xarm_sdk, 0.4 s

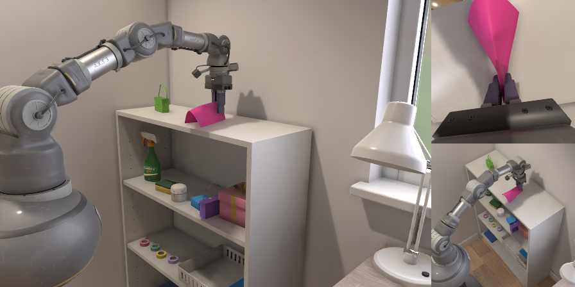R 696 84 1096, 1 0 -100, 3 100 0, 13. Camera -189 -866 1288, 66 72 -24, 74 -68 0
arm.set_servo_cartesian([696.0, 83.8, 1095.6, 179.9, 0.8, 178.3])
arm.set_gripper_position(115)

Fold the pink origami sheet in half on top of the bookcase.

arm.set_servo_cartesian([695.2, 83.8, 1095.7, 179.9, 0.8, 178.3])
arm.set_gripper_position(185)
